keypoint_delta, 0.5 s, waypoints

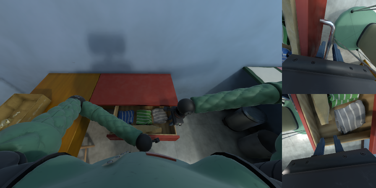R 205 642 255, -16 99 0, 1 1 100, 29. L 14 752 128, 0 99 12, -1 12 -99, 24. Base. Head 0 52. Camera 1433, 0 79 62, 100 0 0

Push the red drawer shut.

R500500500 L500511502500497524500503477 B500500500 E501500
